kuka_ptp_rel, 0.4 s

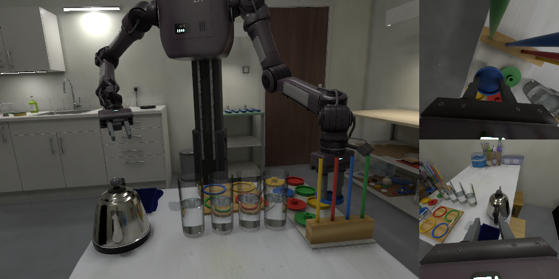R joints -32 56 -16 115 -8 -2 33, 398 -188 240, 65 54 -53, 64 -77 0, 40. L joints 8 17 26 61 -39 -72 43, 433 457 84, 1 0 -100, 56 -83 0, 43. Torso joints 933. Base. Camera 1125 280 395, -95 -22 -22, -21 98 -4

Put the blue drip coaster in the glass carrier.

R: PTP_REL {A1 0.21, A2 -0.09, A3 -0.10, A4 -0.05, A5 -0.11, A6 -0.12, A7 -0.01}
L: PTP_REL {A1 -10.08, A2 -11.25, A3 -0.64, A4 19.72, A5 2.50, A6 -7.47, A7 11.06}
L: GRIP(52.2)
